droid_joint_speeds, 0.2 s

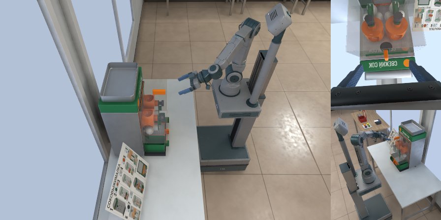R joints 8 -6 55 122 109 -41 100, 469 257 545, 87 -4 -50, 4 100 -1, 110. Torso joints 598. Base. Camera 587 1312 1547, -1 -65 -76, -100 3 -1

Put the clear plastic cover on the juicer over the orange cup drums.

[-0.03, -0.10, -0.03, 0.03, 0.12, 0.02, -0.06, 0.00, 0.000, 0.000, 0.000, 0.00]
